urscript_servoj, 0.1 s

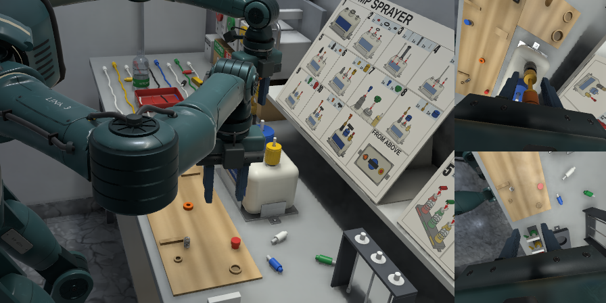R joints 97 65 -99 118 -88 87 151, 395 -274 188, 0 -1 -100, 99 -14 0, 44. L joints 97 7 -103 54 103 -85 -31, 578 43 200, 0 1 -100, 97 23 0, 46. Torso joints 409. Base. Camera 119 -933 689, 33 80 -50, 94 -35 7
servoj([1.6980, 1.1265, -1.7282, 2.0612, -1.5426, 1.5145, 2.6362]) # right
rq_move(154) # right
servoj([1.6960, 0.1138, -1.7973, 0.9484, 1.7943, -1.4796, -0.5326]) # left
rq_move(149) # left
set_torso([0.409])
set_base([0.000, 0.000, 0.0000])

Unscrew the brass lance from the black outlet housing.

servoj([1.6990, 1.1264, -1.7275, 2.0611, -1.5415, 1.5155, 2.6360]) # right
servoj([1.6916, 0.1161, -1.7860, 0.9524, 1.7809, -1.4834, -1.0082]) # left
